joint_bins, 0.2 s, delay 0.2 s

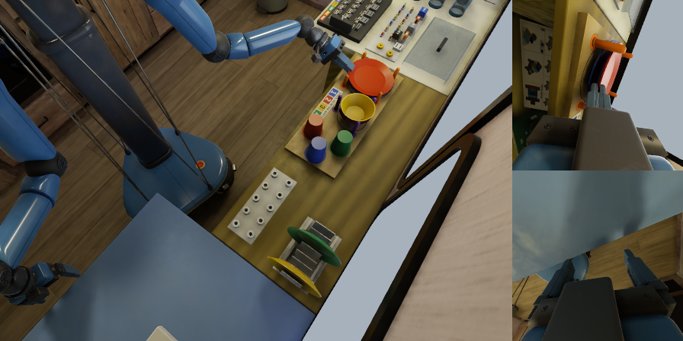R joints 34 7 107 0 -113 -34, 399 -431 806, 0 0 -100, 0 -100 0, 94. L joints 72 16 74 54 -55 23, 398 726 815, 81 35 -48, 44 19 88, 2. Torso joints 630. Base. Camera 800 -14 1671, -33 23 -91, 64 77 -3

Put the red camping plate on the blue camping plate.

128 128 128 128 128 128 255 128 128 128 128 128 128 47 128 128 128 128
